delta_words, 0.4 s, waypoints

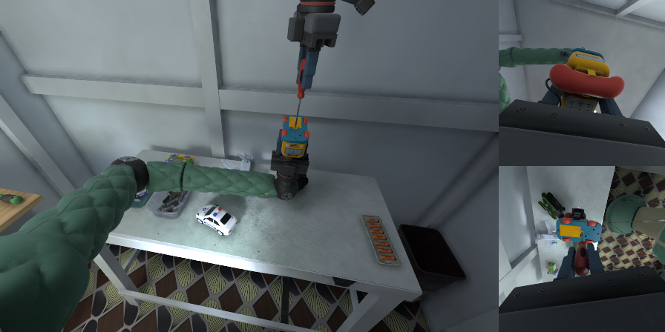R 121 139 467, 0 100 1, 16 1 -99, 22. L 123 292 488, 0 -100 0, -99 0 16, 57. Base. Head 9 39. Camera 690, 0 64 77, 100 0 0

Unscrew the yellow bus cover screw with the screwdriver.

R up 1 near 2 cw 54 tipleft 1 close 22 L right 0 close 10
